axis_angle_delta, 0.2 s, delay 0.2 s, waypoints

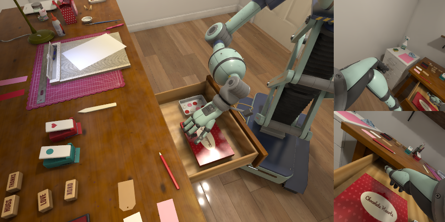R 573 -367 64, 9 -5 -99, 72 -68 10, 0, tips 64 95 80, 23 75 102, 5 78 108, -13 72 103. L 474 90 389, 16 -74 -65, -95 -29 10, 96, tips 15 12 123, 21 -106 124, 4 -106 125, -13 -107 122. Camera 962 -291 687, -55 -30 -78, -45 89 -3

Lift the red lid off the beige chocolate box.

right position: 2.7 -2.2 -3.2; rotation: 0.38 0.79 -0.49 4.0; thumb: 0.1 0.1 -0.1; index: 0.0 0.1 0.0; middle: 0.0 0.0 0.0; ring: 0.0 0.0 0.0
left position: -0.1 0.0 0.0; rotation: -0.40 -0.69 -0.60 0.1
